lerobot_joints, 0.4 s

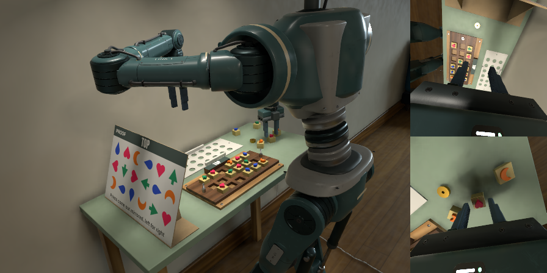R joints 62 64 -98 99 -110 60 -116, 389 -345 44, 0 0 -100, -39 -92 0, 42. L joints 93 42 -85 112 94 -96 -21, 411 148 321, 0 1 -100, 100 -2 0, 46. Torso joints 459. Base. Camera -374 764 628, 68 -62 -40, -70 -71 -9
{"right_j1.pos": 62.0, "right_j2.pos": 64.1, "right_j3.pos": -98.3, "right_j4.pos": 99.1, "right_j5.pos": -109.7, "right_j6.pos": 59.6, "right_j7.pos": -115.9, "right_grip.pos": 38, "left_j1.pos": 92.9, "left_j2.pos": 42.0, "left_j3.pos": -85.0, "left_j4.pos": 112.3, "left_j5.pos": 94.5, "left_j6.pos": -95.9, "left_j7.pos": -20.6, "left_grip.pos": 42, "t1.pos": 459.0, "forward.pos": 0.0, "left.pos": 0.0, "turn_left.pos": 0.0}

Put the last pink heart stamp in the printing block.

{"right_j1.pos": 60.3, "right_j2.pos": 62.7, "right_j3.pos": -98.5, "right_j4.pos": 96.3, "right_j5.pos": -109.6, "right_j6.pos": 57.4, "right_j7.pos": -116.9, "right_grip.pos": 38, "left_j1.pos": 92.9, "left_j2.pos": 42.0, "left_j3.pos": -85.0, "left_j4.pos": 112.3, "left_j5.pos": 94.5, "left_j6.pos": -95.9, "left_j7.pos": -20.6, "left_grip.pos": 42, "t1.pos": 459.0, "forward.pos": 0.0, "left.pos": 0.0, "turn_left.pos": 0.0}
